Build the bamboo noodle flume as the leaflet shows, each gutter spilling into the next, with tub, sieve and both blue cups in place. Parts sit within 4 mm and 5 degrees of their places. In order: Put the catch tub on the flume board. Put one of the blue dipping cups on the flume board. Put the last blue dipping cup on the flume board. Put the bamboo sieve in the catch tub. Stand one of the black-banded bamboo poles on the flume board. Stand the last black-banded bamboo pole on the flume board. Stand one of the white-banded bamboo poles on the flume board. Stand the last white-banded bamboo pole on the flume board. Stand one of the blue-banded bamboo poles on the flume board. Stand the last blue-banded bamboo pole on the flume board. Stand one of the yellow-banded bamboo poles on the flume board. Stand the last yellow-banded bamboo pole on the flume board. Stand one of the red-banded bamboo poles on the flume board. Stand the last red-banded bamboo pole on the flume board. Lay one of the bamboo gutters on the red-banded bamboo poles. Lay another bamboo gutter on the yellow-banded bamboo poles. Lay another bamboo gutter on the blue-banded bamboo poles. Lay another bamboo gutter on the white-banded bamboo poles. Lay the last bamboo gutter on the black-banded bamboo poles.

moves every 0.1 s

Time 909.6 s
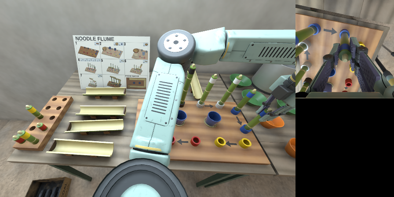C548 R606591314501600499515499401020e516541328 E492548

hold
hold
hold
hold
hold
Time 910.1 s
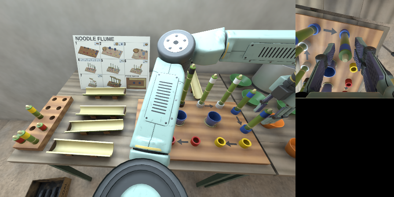C548 R606591314501600499515499401041e516541328 E492548

hold
hold
hold
R500495500
R500488500
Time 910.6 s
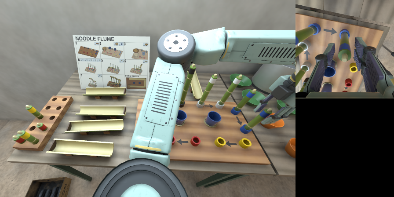C548 R606591314501600499515499401041e516540328 E492548

R500477500
R500470500
R498469499
R493473499500500501500
R480479498500500502500
